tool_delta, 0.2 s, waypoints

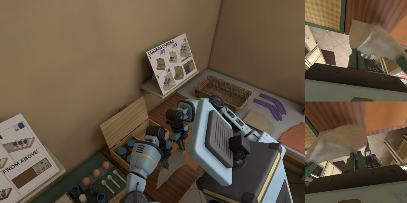R 166 879 645, 26 94 -23, 67 0 74, 9. L 68 877 531, 26 94 -22, 66 -1 75, 2. Base. Camera 1141, 0 65 76, 100 0 0

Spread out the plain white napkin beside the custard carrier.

R500500500500500500496 L500500500500500500498 B500500500
